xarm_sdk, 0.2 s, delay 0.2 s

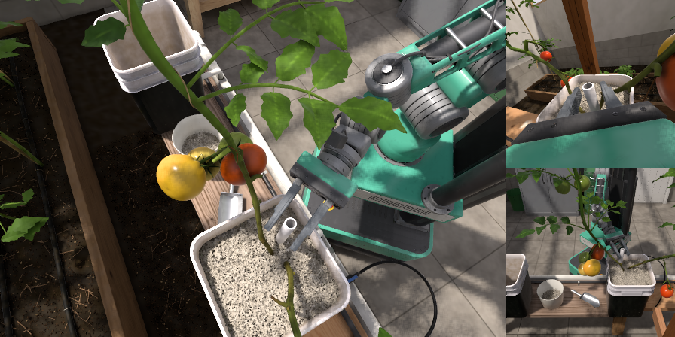R 348 437 393, 34 90 -27, 94 -35 0, 44. Camera 382 553 886, 10 -41 -91, -95 -30 3
arm.set_servo_cartesian([348.0, 436.7, 392.6, 179.8, -74.1, 69.4])
arm.set_gripper_position(343)

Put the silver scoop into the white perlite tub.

arm.set_servo_cartesian([342.3, 398.9, 396.0, 176.6, -72.5, 81.8])
